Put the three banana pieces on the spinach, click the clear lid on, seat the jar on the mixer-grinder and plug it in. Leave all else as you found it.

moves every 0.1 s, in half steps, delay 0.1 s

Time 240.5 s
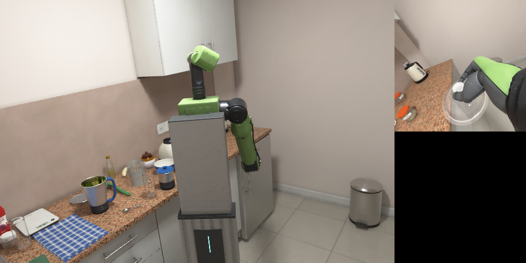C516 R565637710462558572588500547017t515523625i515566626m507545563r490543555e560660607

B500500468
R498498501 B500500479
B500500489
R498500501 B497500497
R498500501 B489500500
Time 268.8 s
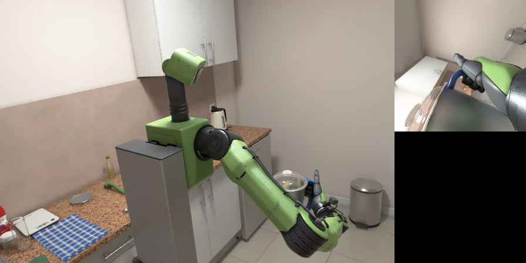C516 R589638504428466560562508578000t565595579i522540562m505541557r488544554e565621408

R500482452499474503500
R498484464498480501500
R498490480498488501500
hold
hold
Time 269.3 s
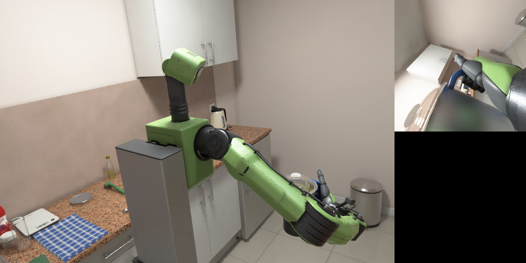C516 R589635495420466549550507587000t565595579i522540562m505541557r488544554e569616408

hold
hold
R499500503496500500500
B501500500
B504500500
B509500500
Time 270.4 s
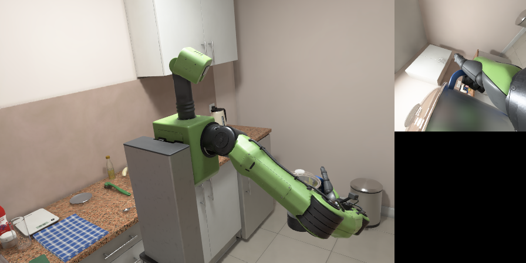C516 R596635504420467549550508586000t565595579i522540562m505541557r488544554e577615416

B540500499
B544500499
B549500498
B553500498
B557500498
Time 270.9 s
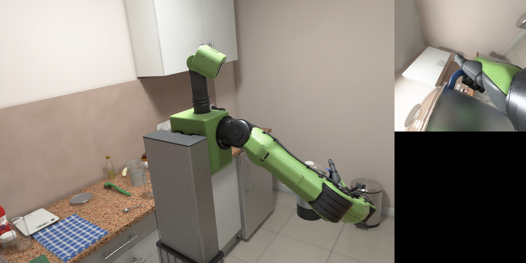C516 R612635521420467550550508586000t565595579i522540562m505541557r488544554e592615433

B561500498
B564500498
B567500498
B570500498
B573500498
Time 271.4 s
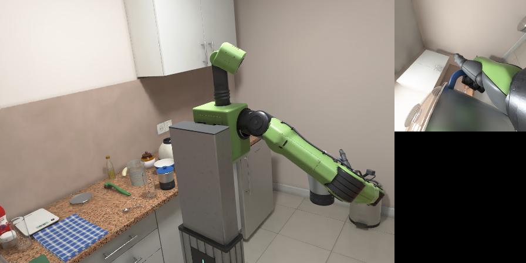C516 R636635547420467550551508586000t565595579i522540562m505541557r488544554e613615457

B575500497
B576500497
B577500497
B579500497
B579500497
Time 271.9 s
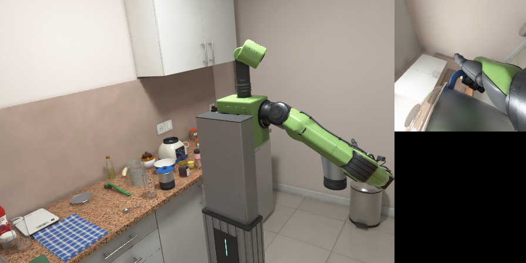C516 R663635576421467551551508585000t565595579i522540562m505541557r488544554e638615485

B580500497
B580500498
B580500498
B580500498
B578499497
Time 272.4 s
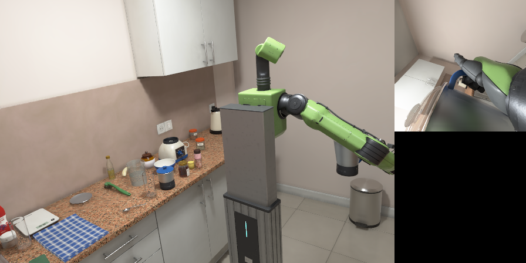C516 R690635605421467551552508585000t565595579i522540562m505541557r488544554e666615515

B576499497
B574500498
B573500500
B571500499
B568500498
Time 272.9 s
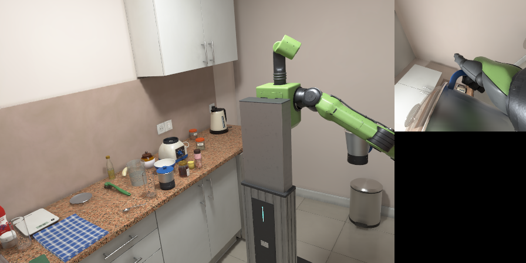C516 R713635629421467552553508585000t565595579i522540562m505541557r488544554e691615542

B564500498
B561500498
B557500498
B554500498
B550500498
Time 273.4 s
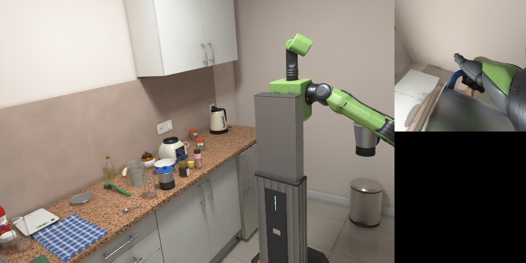C516 R735635651422467552553508584000t565595579i522540562m505541557r488544554e711615564

B546500498
B541500499
B536500499
B531500499
B526500499
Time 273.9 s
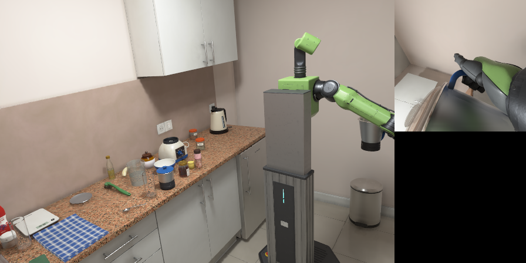C516 R749635665422466553554508584000t565595579i522540562m505541557r488544554e725615578

B521500499
B516500500
B511500500
hold
B502500502
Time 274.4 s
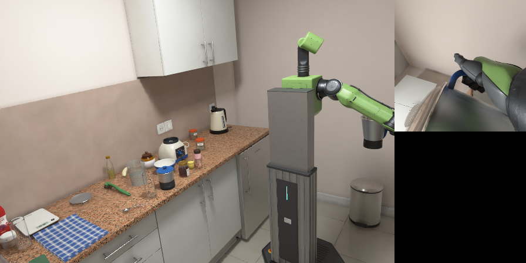C516 R754635670422466553554508584000t565595579i522540562m505541557r488544554e730615583

B501500505
B502500510
B503500515
B504500521
B506500525
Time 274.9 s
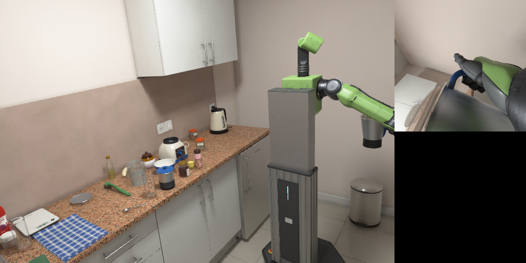C516 R754635676420467549550508586000t565595579i522540562m505541557r488544554e734615588

B507500529
R497498504 B508500534
B508500538
B509500543
B510500547
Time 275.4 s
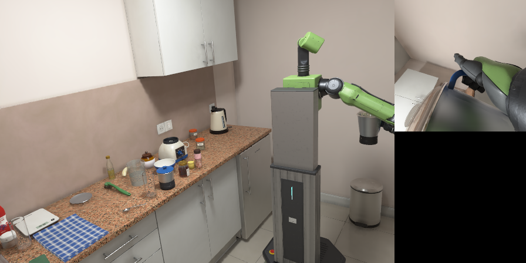C516 R754634692415467540539508592000t565595579i522540562m505541557r488544554e744615603

B511500552
B512500555
B513501559
B514501563
R497498504 B515501566
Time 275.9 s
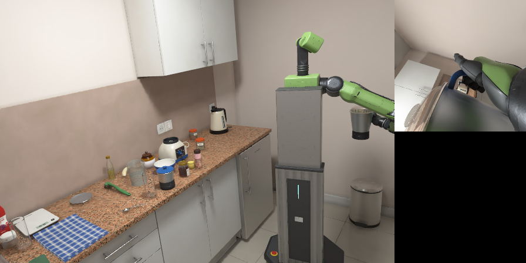C516 R749634719408467522520508598000t565595579i522540562m505541557r488544554e758615630

B516501568
B516501572
B517501576
R497500502496500500500 B517501578
R497500502 B518501581
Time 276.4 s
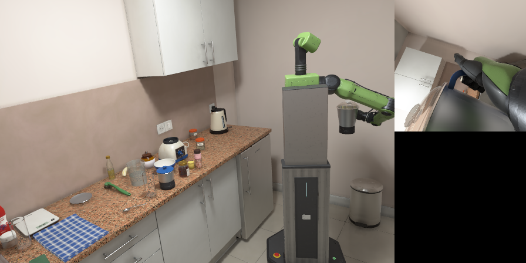C516 R736634752406467498495508600000t565595579i522540562m505541557r488544554e767615667

B519501584
B519501586
B520502588
B520502590
R496498500 B520502591
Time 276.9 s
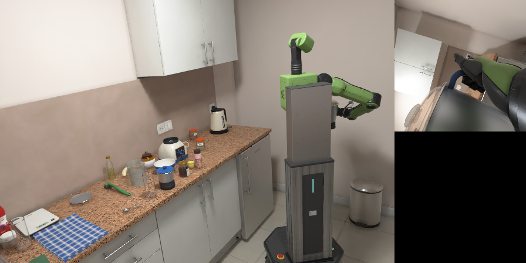C516 R710634785411467469465508593000t565595579i522540562m505541557r488544554e765615714

B520502590
B521502592
B521502593
B520502593
B521502594
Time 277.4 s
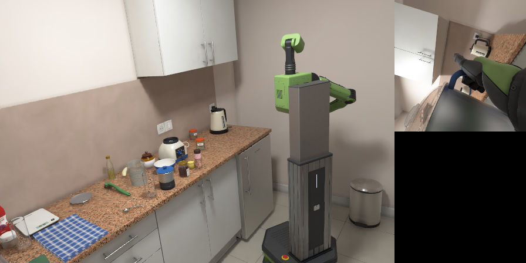C516 R672634809426467442437508577000t565595579i522540562m505541557r488544554e747615760

B521502593
B521502592
B520502591
B520502591
B520502589
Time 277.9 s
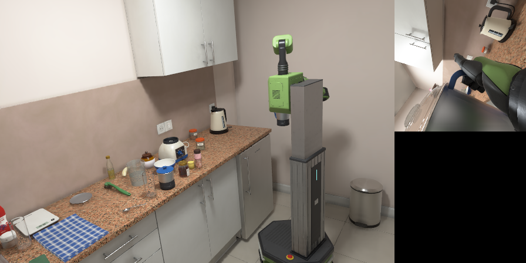C516 R628634820449467421415508552000t565595579i522540562m505541557r488544554e715615798

B520502588
B519502586
B519502585
B518502582
B518502580
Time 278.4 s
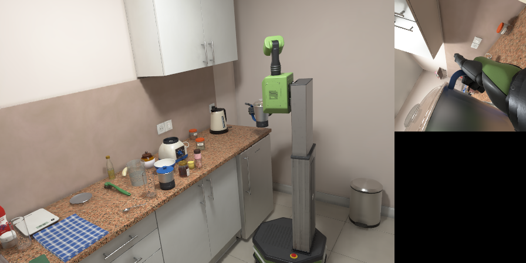C516 R582634816478467408403508521000t565595579i522540562m505541557r488544554e676615822

B517502577
B517502575
B516502571
B515502568
R499500498 B514502565
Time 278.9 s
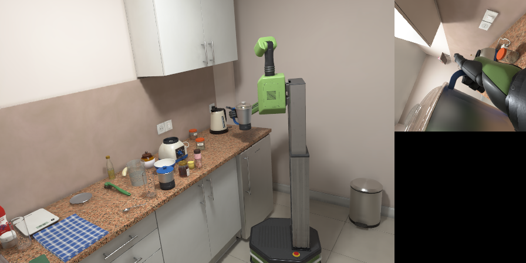C516 R549634803502467406400508495000t565595579i522540562m505541557r488544554e637615833

B514502561
B513502558
B512502554
B511502550
B510501545
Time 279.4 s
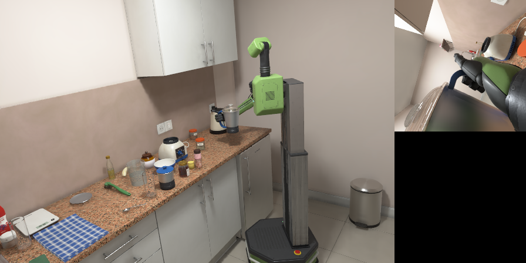C516 R528634788519466408403508477000t565595579i522540562m505541557r488544554e606615834

B509501541
B508501538
B507501535
R499500498 B506501529
B505501524
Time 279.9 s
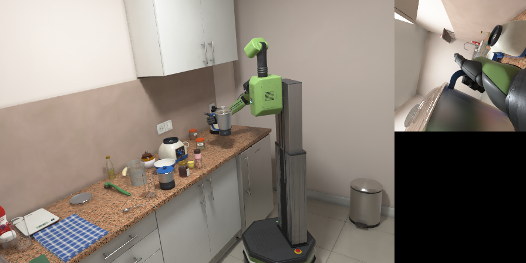C516 R515634775531466411407508464000t565595579i522540562m505541557r488544554e587615831

B504501520
B503501515
R502500499 B502501511
hold
hold
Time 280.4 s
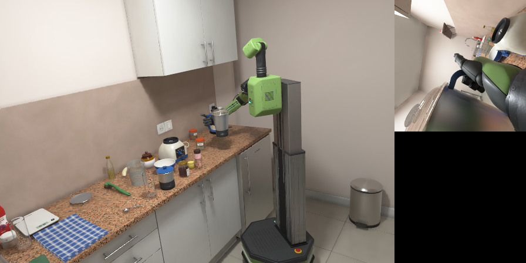C516 R511635772535466412408508461000t565595579i522540562m505541557r488544554e580615830

R499500498
hold
hold
R481494499501506497500 B500500500
R459492500501514497500
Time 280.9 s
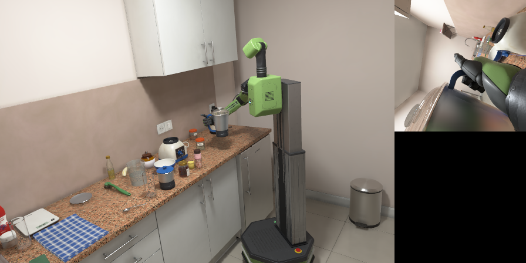C516 R509634772532466412407508463000t565595579i522540562m505541557r488544554e580616830

R436490501503522496500
R419492502503528496500
R405490503503534496500
R400488501501538497500
R398486502501540497500
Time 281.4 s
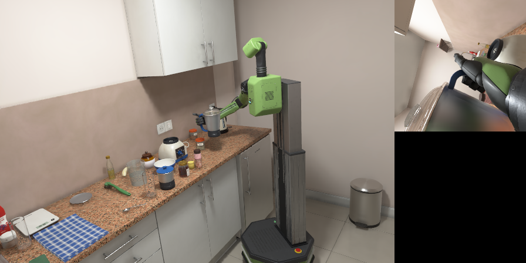C516 R489632773511467406401508486000t565595579i522540562m505541557r488544554e576622826

R398486502501542497500
R398484502503544496500
R400484501503546496500
R400482501501546497500
R400480501501548497500
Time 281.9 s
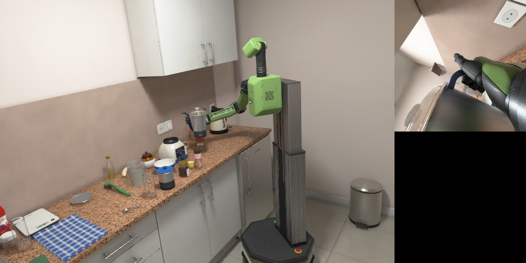C516 R463628774476467409403507523000t565595579i522540562m505541557r488544554e570631819

R398476502500548496500
R400472501500548496500
R400474501499544498500
R402474500499540498500
R404474501500534496500
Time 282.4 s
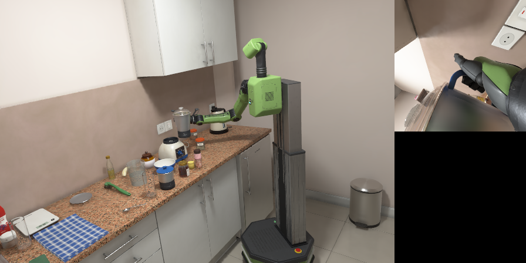C516 R437623776444467424419507558000t565595579i522540562m505541557r488544554e556642803

R409476501500528496500
R425488501498520497500
R443502500498514497500
R468514500
R488516500
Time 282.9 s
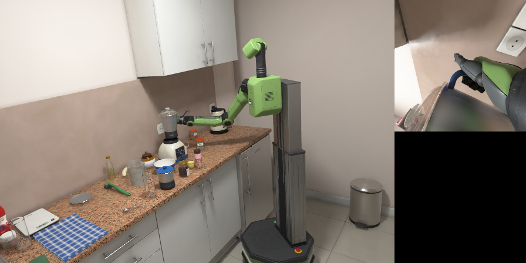C516 R419623777431467435430507571000t565595579i522539562m505541557r488544554e541644789

R499510498
R502500499
hold
R503496498496500497500
hold
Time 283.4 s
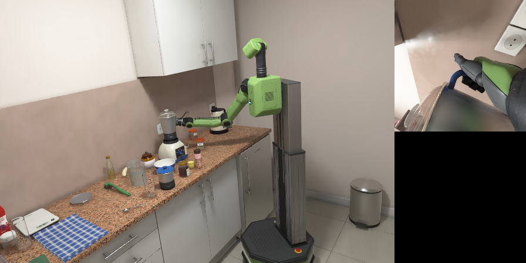C516 R418624777431467435430507571000t565595579i522539562m505541557r488544554e541644788

hold
hold
hold
R505496497
R507496496496498497500
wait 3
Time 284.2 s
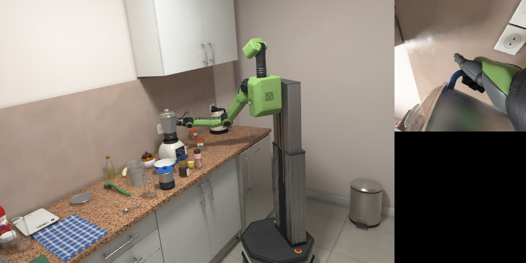C516 R419624777432466435429508570000t565595579i522539562m505541557r488544554e541644788

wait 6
R502498499
R501502502499500498500
R501506502
R501508502
R502508499
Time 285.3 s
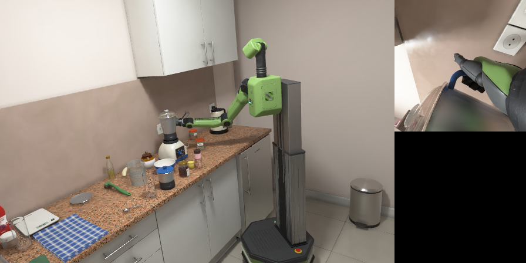C516 R418626778432466435429508570000t565595579i522539562m505541557r488544554e541644788

R503508496
R503510496
R503510498
R502510499
R502508499
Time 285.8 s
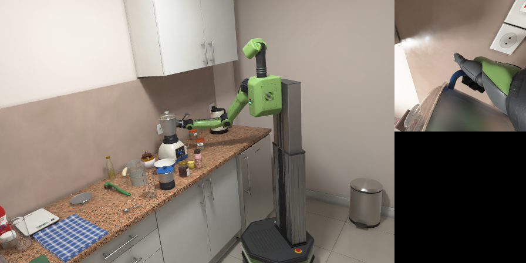C516 R418629777432466435429508570000t565595579i522539562m505541557r488544554e541644787

R503508498
R503508498
R503508498
R503508498
R503510498
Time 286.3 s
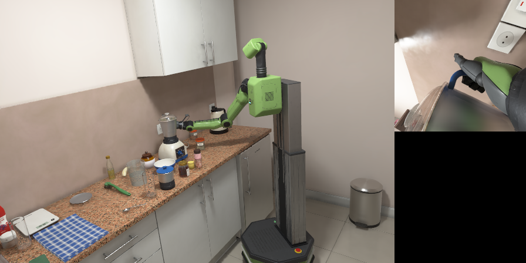C516 R418631777432466435429508570000t565595579i522540562m505541557r488544554e540644786

R502514499
R500518500
R497496499
hold
hold
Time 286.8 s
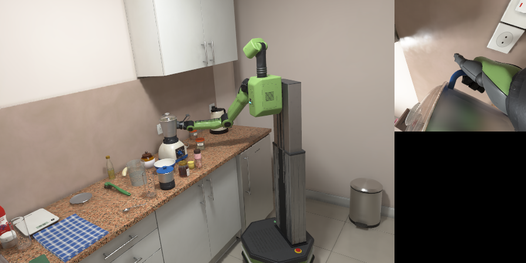C516 R419631777432467435429508570000t566595578i522539562m505541557r488544554e541645786

R500498500
hold
hold
hold
R502500499500500500500i500502494m501503495
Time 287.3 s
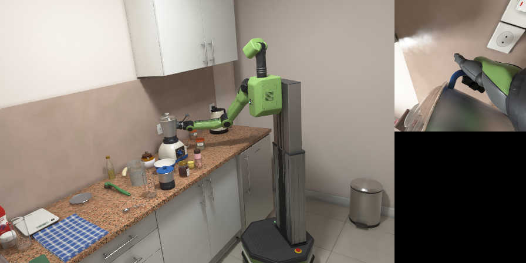C516 R419631777432467435429508570000t566595578i522539562m505541557r488544554e541645786

Ri500502502m501501504r500499504
R500500500i500511525m500506529r501503528
R501500502i501532538m500531550r499527549
Ri501541535m500538544r499531541
Ri501531515m500536523r498526520
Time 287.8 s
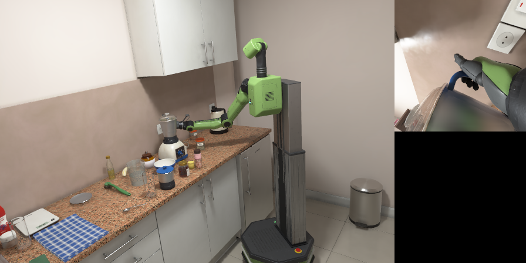C516 R419631778432466435429508570000t565595579i523573603m505571608r487568602e541645787

R499500498i501515505r499514505
Ri500503501m500508501r500508502
R498500501m500503500r500505501
R498506517503502498500t499501501
R499512539507506496500
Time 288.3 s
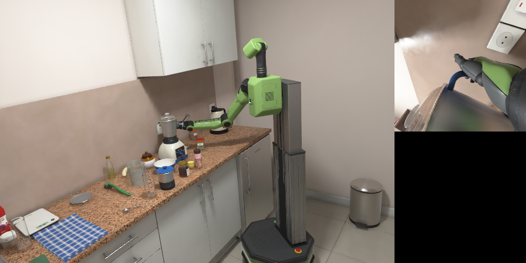C516 R419632779431467435430508571000t565595580i523581605m505584611r487578606e541644787

R508518567515510489500
R518524586521512484500
R540540583522508483500t500500499
R562558566521500484500
R579572547518494483500
